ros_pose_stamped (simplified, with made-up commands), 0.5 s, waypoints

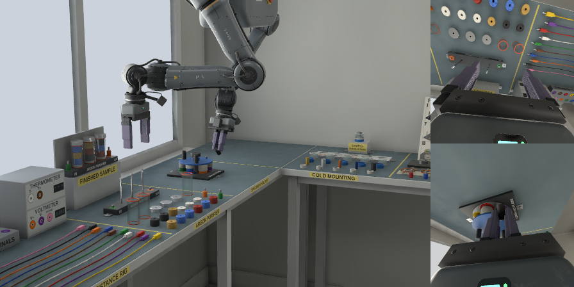R 229 -327 97, 5 35 -94, -99 14 0, 16. L 200 350 247, 0 0 -100, 0 100 0, 94. Base. Camera -930 2206 662, 41 -89 -19, -91 -42 -1
right_pose: {position: {x: 0.2293, y: -0.3275, z: 0.0974}, orientation: {x: -0.647, y: 0.742, z: 0.117, w: 0.133}}
right_gripper: {position: 0.0159}
left_pose: {position: {x: 0.2003, y: 0.3500, z: 0.2468}, orientation: {x: 0.000, y: 1.000, z: 0.000, w: 0.000}}
left_gripper: {position: 0.0940}
base: {forward: 0.0000, left: 0.0000, turn_left: 0.000}

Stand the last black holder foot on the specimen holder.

right_pose: {position: {x: 0.2398, y: -0.3017, z: 0.1117}, orientation: {x: -0.389, y: 0.851, z: 0.143, w: 0.322}}
right_gripper: {position: 0.0107}
left_pose: {position: {x: 0.2004, y: 0.3499, z: 0.2467}, orientation: {x: 0.000, y: 1.000, z: 0.000, w: 0.000}}
base: {forward: -0.0002, left: -0.0001, turn_left: 0.000}
